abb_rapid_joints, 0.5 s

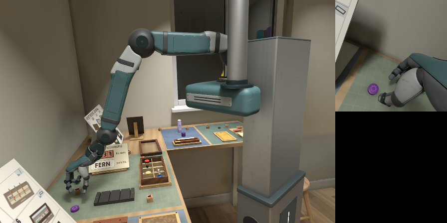R joints -58 76 83 -19 20, 368 543 70, -13 17 -98, 74 67 1, 24, tips 15 19 125, 15 74 126, 7 43 74. Torso joints 881. Base. Camera -393 682 503, 77 -60 -21, -62 -78 -5
MoveAbsJ [-58.1,76.4,83.4,-19.4,19.7], vmax, fine, tool0;
g_MoveTo 24.3;
Set_thumb [14.7,19.4,124.8];
Set_index [14.6,74.1,125.8];
Set_middle [6.6,43.4,73.8];
Set_torso [881.3];
Set_base [0.0,0.0,0.0];

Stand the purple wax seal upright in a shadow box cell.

MoveAbsJ [-59.0,79.9,78.5,-17.3,19.5], vmax, fine, tool0;
g_MoveTo 24.5;
Set_thumb [14.8,19.2,124.8];
Set_middle [6.6,43.4,73.3];
